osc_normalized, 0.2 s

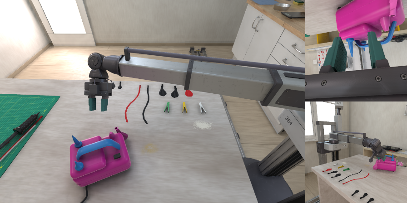R 890 -65 159, 2 65 -76, -100 3 1, 38. Base. Camera 631 351 617, 6 -71 -70, -100 -6 -2

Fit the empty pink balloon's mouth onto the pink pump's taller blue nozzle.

[-0.093, 0.063, -0.066, -0.145, 0.025, 0.135, 0.40, 0.000, 0.000, 0.000]
